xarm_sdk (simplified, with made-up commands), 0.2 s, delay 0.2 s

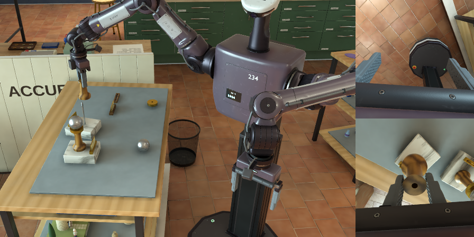R 293 -694 256, 0 0 -100, 35 94 0, 35. L 480 229 270, 0 0 -100, 0 -100 0, 110. Base. Camera 1243 510 1031, -68 -49 -54, -59 80 2
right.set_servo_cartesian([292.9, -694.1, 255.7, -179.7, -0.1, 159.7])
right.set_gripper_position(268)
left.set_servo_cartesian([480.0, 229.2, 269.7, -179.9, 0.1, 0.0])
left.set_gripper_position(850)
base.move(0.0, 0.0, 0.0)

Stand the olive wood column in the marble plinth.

right.set_servo_cartesian([316.3, -688.7, 250.2, -180.3, -0.1, 161.2])
right.set_gripper_position(2)
left.set_servo_cartesian([479.4, 228.9, 269.9, -180.0, 0.0, 0.0])
base.move(-0.2, 0.0, 0.0)
